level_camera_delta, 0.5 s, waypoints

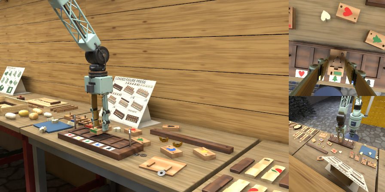R -217 375 1331, 1 100 1, 75 0 -66, 55. Base. Camera 1306, 0 17 98, 100 1 0

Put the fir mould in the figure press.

R498506491498500501492 B500500500
